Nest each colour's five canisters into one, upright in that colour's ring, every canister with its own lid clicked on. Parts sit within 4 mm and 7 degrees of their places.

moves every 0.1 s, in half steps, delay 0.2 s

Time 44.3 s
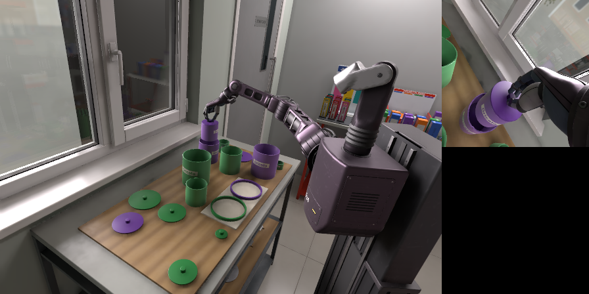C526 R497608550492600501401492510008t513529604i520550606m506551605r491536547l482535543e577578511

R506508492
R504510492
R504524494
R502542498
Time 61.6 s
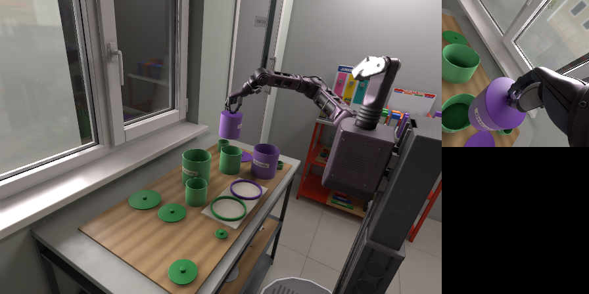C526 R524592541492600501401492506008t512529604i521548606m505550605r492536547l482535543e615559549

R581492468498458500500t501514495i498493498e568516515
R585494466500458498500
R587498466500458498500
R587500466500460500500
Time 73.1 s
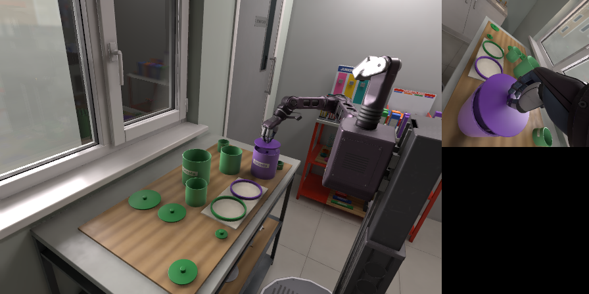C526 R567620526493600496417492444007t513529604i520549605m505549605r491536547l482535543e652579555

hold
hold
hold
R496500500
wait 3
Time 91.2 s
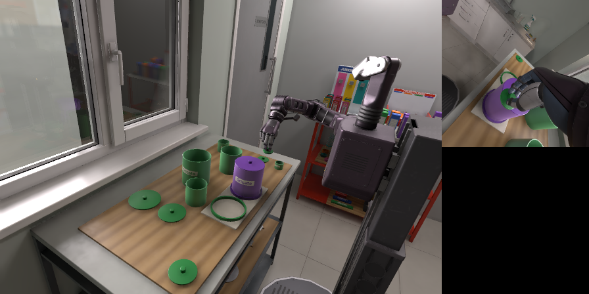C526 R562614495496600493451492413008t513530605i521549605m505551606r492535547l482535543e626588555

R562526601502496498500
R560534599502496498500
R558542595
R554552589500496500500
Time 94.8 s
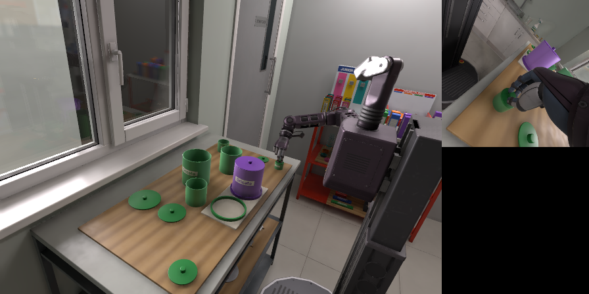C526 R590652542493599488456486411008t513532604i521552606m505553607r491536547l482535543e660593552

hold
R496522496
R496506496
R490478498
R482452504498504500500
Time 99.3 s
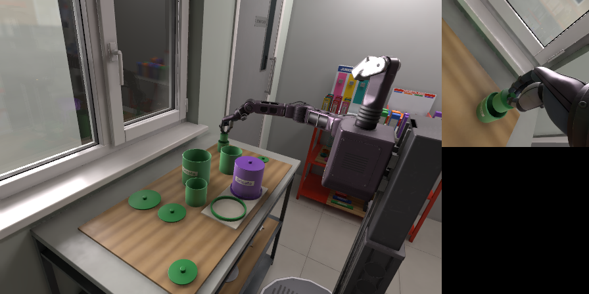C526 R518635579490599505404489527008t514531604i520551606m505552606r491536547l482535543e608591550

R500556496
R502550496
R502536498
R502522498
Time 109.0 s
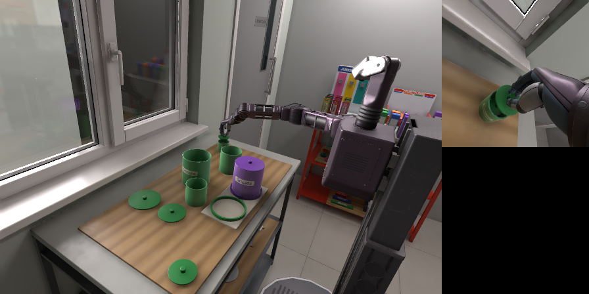C526 R517639579495600506431492572009t513529604i520550605m505550605r492536547l482535543e602593547

hold
R502508496
R502518494t500510497i499494498m500495498
R502522494
R500518496
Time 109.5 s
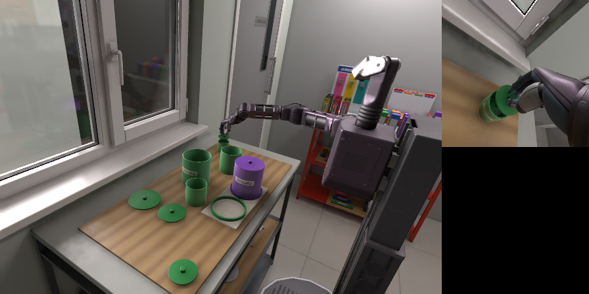C526 R517640579495600506431492572009t513529604i520550605m505550605r492536547l482535543e603593547

R500516496
R502516496
R500522498
R500530500
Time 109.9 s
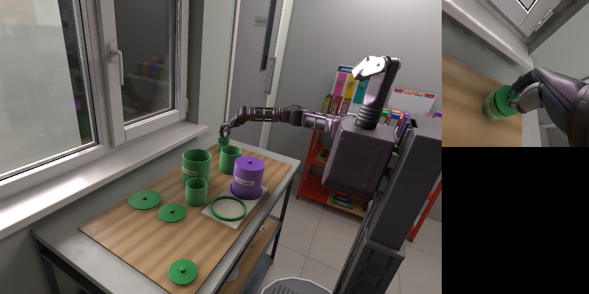C526 R517644579495600506431492572009t512528604i520549605m505550605r492536547l482535543e602595547

R500538500
R498546500
R498548502t502510497m500494498
hold
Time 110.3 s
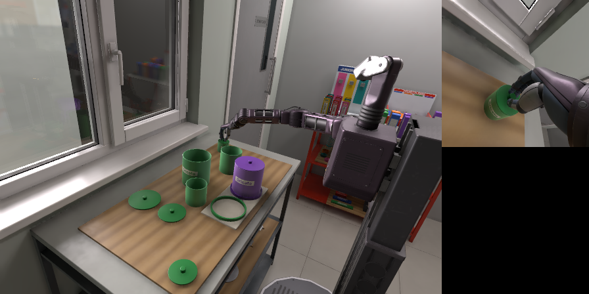C526 R517646579493600506431491572008t512529604i520550605m505550605r492536547l482535543e602597546

hold
R496532504
R498514504
R498478502
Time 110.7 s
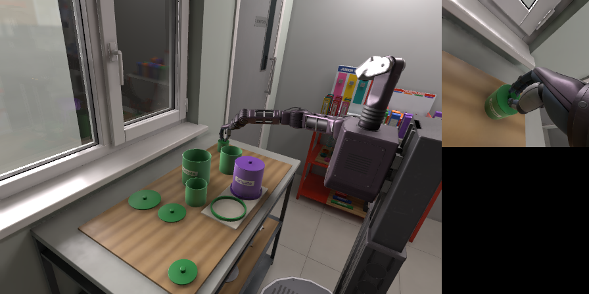C526 R517646578493600506431491572008t512530603i520550605m505551605r492536547l482535543e601597546

R502440496e514462514
R512402480502496500500
R527386459502492500500
R539392445500486500500
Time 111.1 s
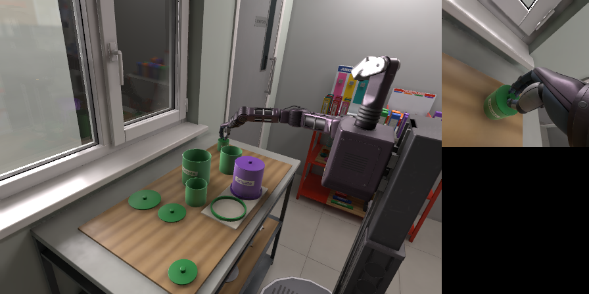C526 R517642579495600505431493572009t512528604i520549605m506550605r492536547l482535543e603594547

R545402439498482500500
R549414431498478500500t501512497i499495499
R553418427500476500500e560466517
R553424425500476500500e556458513
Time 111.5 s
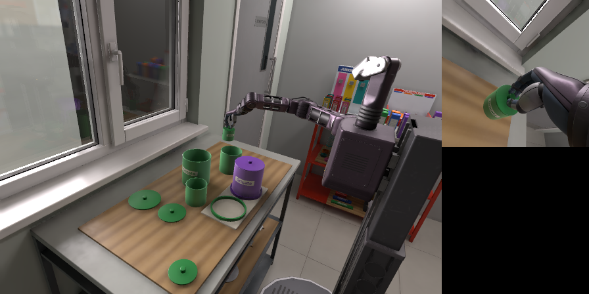C526 R524621570494600505425492566009t512528604i520549605m506550605r492536547l482535543e612585552

R549434429500478498500e548446507
R537456445498484498500e538454503
R525478463e526474501
R512492482498496500500e512486500
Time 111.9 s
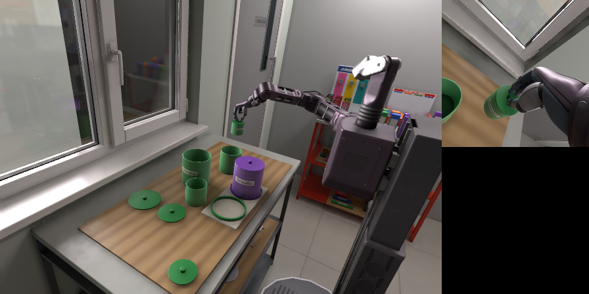C526 R534607557493600505416491553008t512529604i520550605m506550605r492536547l482535543e622577555

R504496490e504496500
R500498496
hold
hold
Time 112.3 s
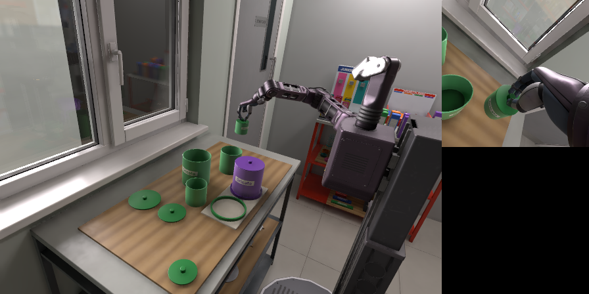C526 R537604552493600504414492550008t512529604i520550605m506550605r492536547l482535543e626573555

hold
hold
R502500498
hold
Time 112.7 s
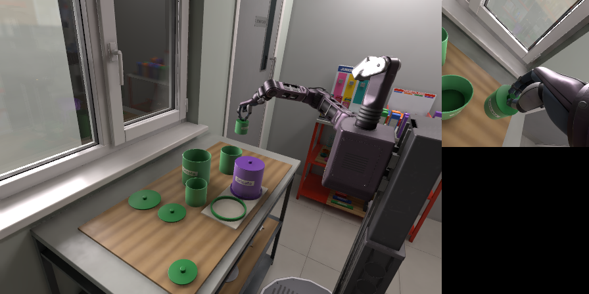C526 R537604552493600503414492550008t512529604i520550605m506550605r492536547l482535543e626573555

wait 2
Rt500511496 B500502500
B500509500
B500519500
B501530500
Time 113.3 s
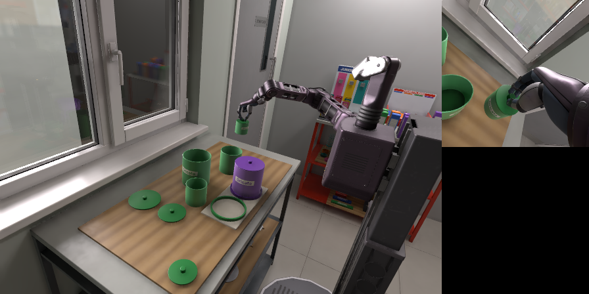C526 R537604552493600503414492550008t512529604i520550605m506550605r492536547l482535543e626573555

B501540500
B501548499
B501555499
B502562499
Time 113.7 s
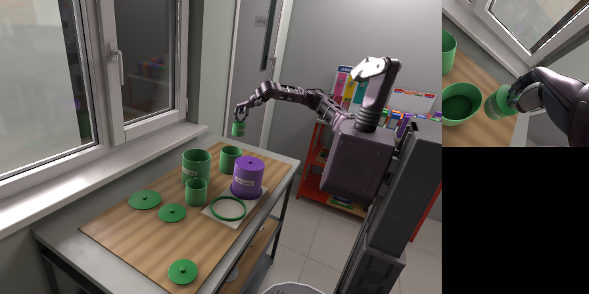C526 R531604543493600503414492550008t512529604i520550605m506550605r492536547l482535543e619573545

B502566500
B501569500
B501571500
B502571499
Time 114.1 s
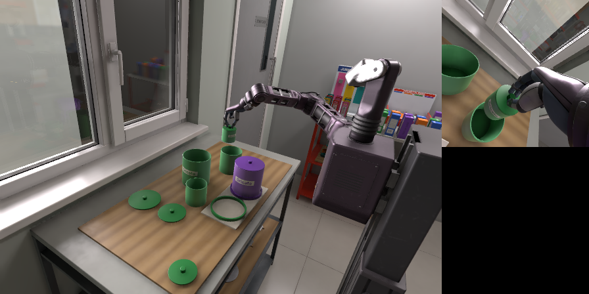C526 R518604522493600504414492550008t512529604i520550605m506550605r492536547l482535543e606573524

B502570499
B502567499
B501562500
B501557500
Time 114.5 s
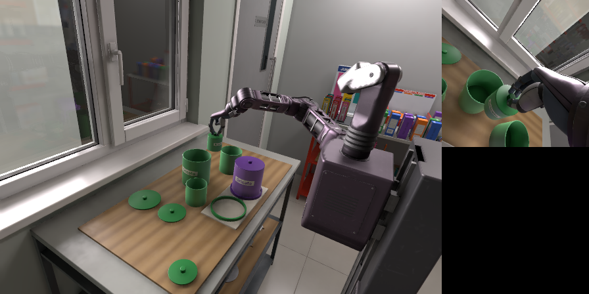C526 R502604497493600504414492550008t512529604i520550605m506550605r492536547l482535543e591573499

B501549500
B501541499
B501532499
B500521500
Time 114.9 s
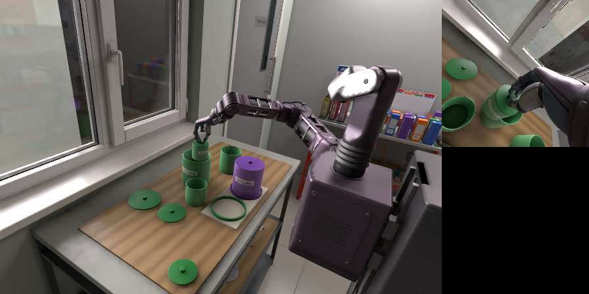C526 R489604476493600504414492550008t512529604i520550605m506550605r492536547l482535543e578573479

B500511500
hold
hold
hold
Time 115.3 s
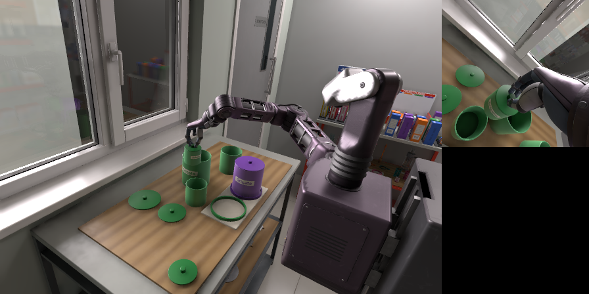C526 R483604468493600504414492550008t512529604i520550605m506550605r492536547l482535543e573573470

hold
hold
hold
hold
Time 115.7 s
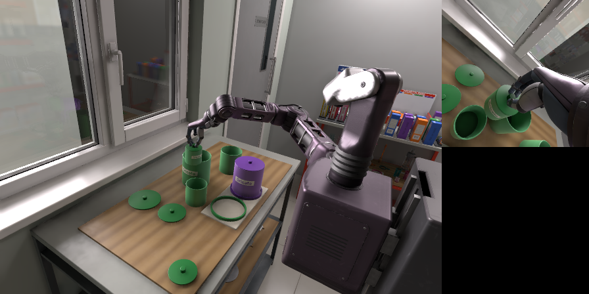C526 R484604469493600503414492551008t512529604i520550605m506550605r492536547l482535543e573573471

Rt501512496m499495498
R504504492500498500500
R510514484500496500500
R517530474500492500500
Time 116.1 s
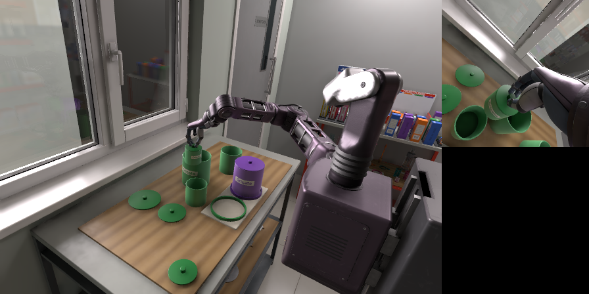C526 R484604468493600503414492550008t512529604i520550605m505550605r492536547l482535543e573573470

R521544468500490500500
R519556468500490500500
R516560476500494500500
R508550486
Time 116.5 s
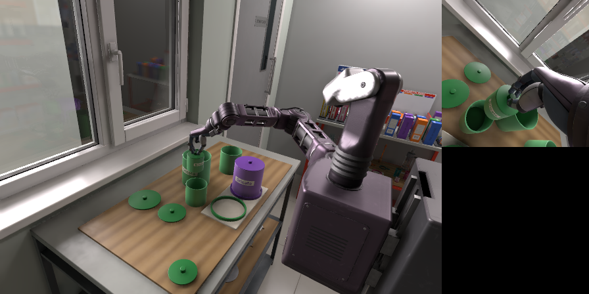C526 R487611464493600503411492546008t512529604i520550605m505550606r492536547l482535543e575576471

R504532494
R500514496
hold
hold
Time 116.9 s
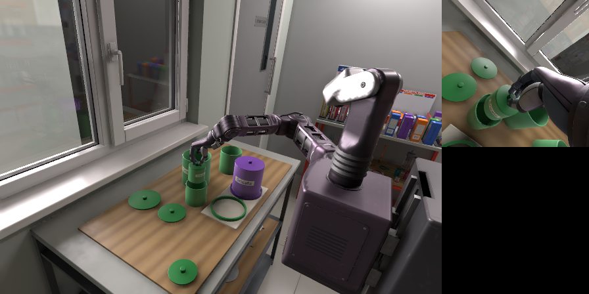C526 R489620462493600503411492544008t512529604i520550605m505550606r492536547l482535543e577580472

hold
R502508498
R502518496
R502530496
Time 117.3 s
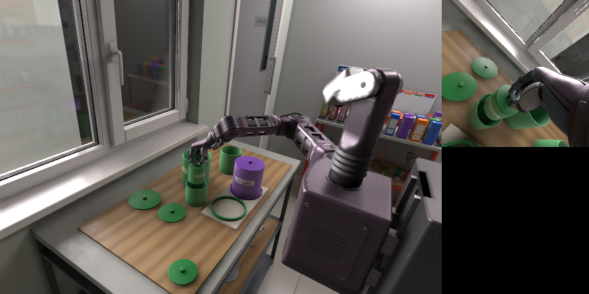C526 R489621462493600503411492544008t512529604i520550605m505550606r492536547l482535543e577581472

R502538496
R500552498
R500562498e500520500
R500566498
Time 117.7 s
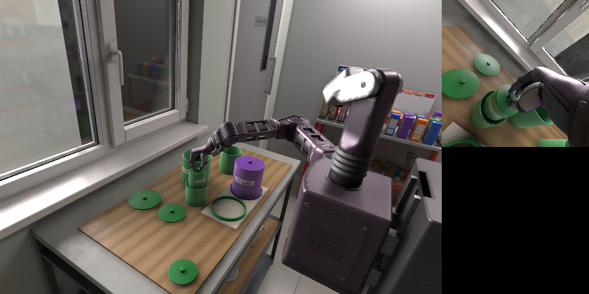C526 R489627461493600503411492544008t512529604i520550605m505550606r492536547l482535543e578583472

R502560498t500512496
R502548496
R500534496
R500522496
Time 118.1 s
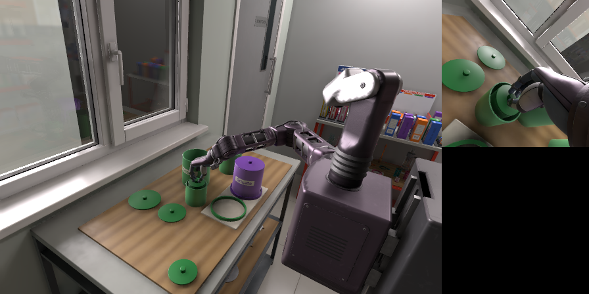C526 R489640462493600503411492544008t511529604i520550605m505550606r492536547l482535543e577588472

R500514498t500509497i499496499m500496499
Rt500503499i500499499m500499499
R500502498t500499500i500501500m500501500
Rt500497500i500503500m500503500
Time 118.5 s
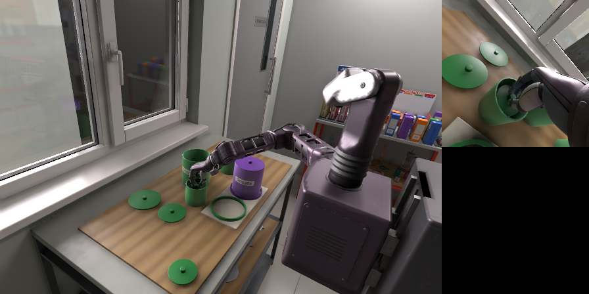C526 R489645461493600503411492544009t511529604i520550606m505551606r492536547l482535543e577590471

Rt500496500i500504500m500503500
Ri500503500
hold
Rm500501500
Rt501498500
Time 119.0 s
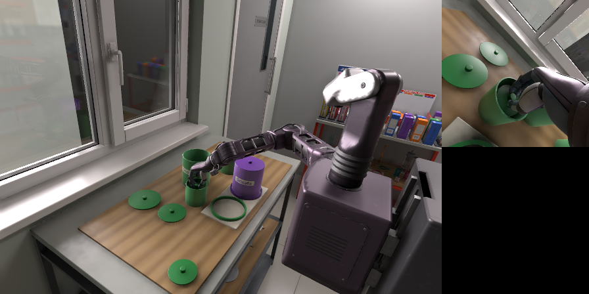C526 R489645461493600503411492544015t511526604i520554605m505554606r492536547l482535543e577591471

Rt501497501
hold
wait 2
R502486498
R502470498t500495500i500503500m500502500r500500501l500500501
